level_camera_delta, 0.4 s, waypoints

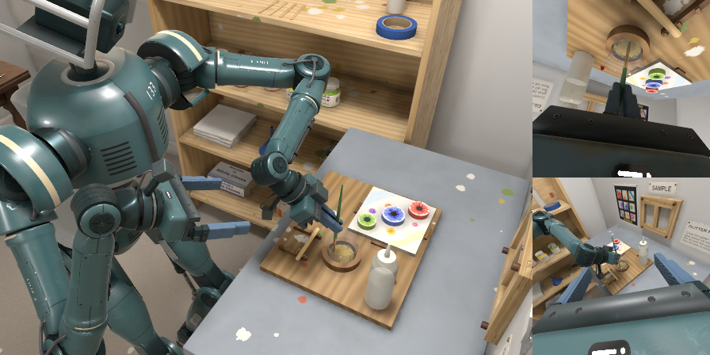R -83 556 548, 84 38 40, 44 -3 -90, 110. L 129 777 698, 69 72 -10, 15 -1 99, 8. Base. Camera 1726, -2 67 74, 100 3 0

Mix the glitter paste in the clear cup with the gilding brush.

R500500500 L527501484499500501493 B500500500
